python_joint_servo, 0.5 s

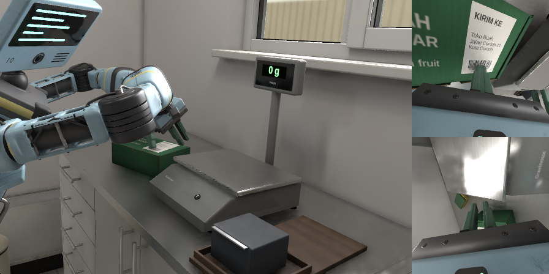R joints 140 33 -94 105 -102 76 -34, 584 -99 158, 56 12 -82, -77 -29 -57, 12. L joints 137 34 -100 99 -70 64 -87, 535 66 96, 12 -40 -91, 48 -78 41, 0. Torso joints 380. Base. Camera 180 -1171 464, 40 88 -25, 92 -40 5
right.servo_j([2.437, 0.574, -1.633, 1.832, -1.777, 1.320, -0.590])
right.gripper.move(0.012)
left.servo_j([2.394, 0.589, -1.743, 1.728, -1.228, 1.112, -1.521])
left.gripper.move(0.000)
torso.move(0.380)
base.move(0.000, 0.000, 0.000)

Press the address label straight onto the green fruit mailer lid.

right.servo_j([2.434, 0.574, -1.635, 1.831, -1.779, 1.319, -0.590])
left.servo_j([2.439, 0.577, -1.731, 1.694, -1.171, 1.156, -1.537])
torso.move(0.381)
